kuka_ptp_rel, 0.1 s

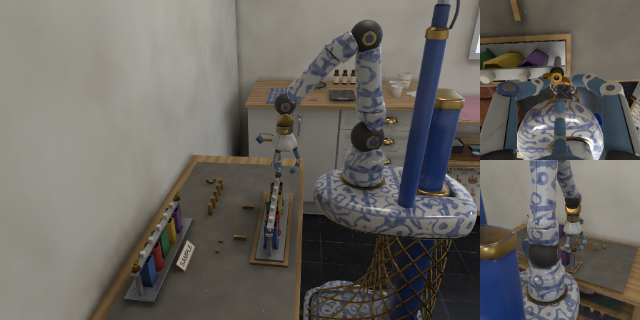R joints -15 1 -9 137 0 42 128, 345 26 1019, 1 0 -100, -53 -85 0, 41, tips 0 -26 145, 26 15 146, -26 15 146. Torso joints 589. Base. Camera 271 1263 1681, 17 -88 -45, -98 -17 -4

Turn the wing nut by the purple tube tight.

PTP_REL {A1 0.78, A2 0.65, A3 -0.76, A4 -0.89, A5 0.03, A6 0.27, A7 0.12}
GRIP(44.9)
SET_thumb({thumb_x 0.0, thumb_y -1.8, thumb_z 0.3})
